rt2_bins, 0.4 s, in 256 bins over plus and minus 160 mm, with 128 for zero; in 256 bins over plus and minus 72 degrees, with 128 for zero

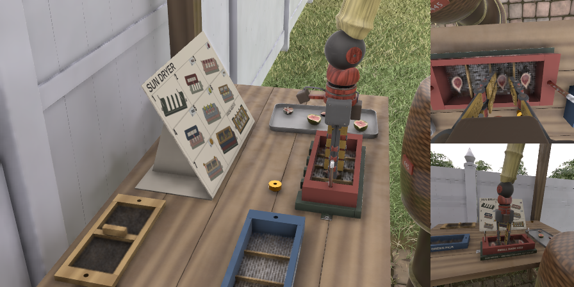R 413 78 51, 0 0 -100, 34 94 0, 30. Camera 737 1114 672, -4 -88 -47, -100 6 -2

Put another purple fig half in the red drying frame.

0 128 128 137 128 128 128 196
